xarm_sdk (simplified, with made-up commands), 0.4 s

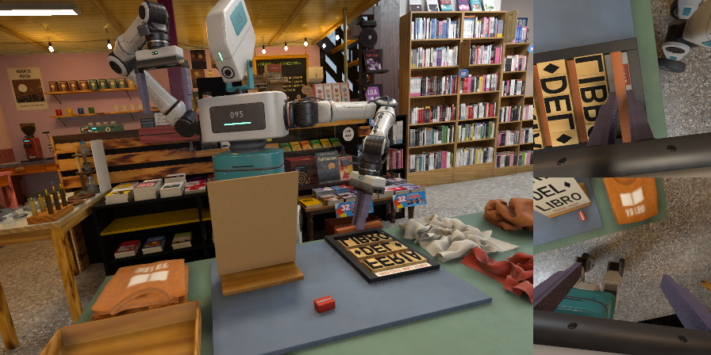R 338 -156 483, 0 0 -100, 0 -100 0, 128. L 241 400 69, 10 -21 -97, -92 -39 0, 16. Base. Camera 1127 297 423, -96 -20 -20, -19 98 -8
right.set_servo_cartesian([338.0, -156.3, 483.1, -179.9, 0.1, 0.0])
right.set_gripper_position(850)
left.set_servo_cartesian([240.5, 400.3, 68.9, -179.7, -13.5, -67.1])
left.set_gripper_position(106)
base.move(0.0, 0.0, 0.0)

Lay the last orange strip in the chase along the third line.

right.set_servo_cartesian([337.9, -156.6, 483.0, -180.0, 0.0, 0.0])
left.set_servo_cartesian([241.8, 397.5, 66.8, -179.9, -13.8, -67.0])
left.set_gripper_position(73)
base.move(0.1, 0.0, 0.0)
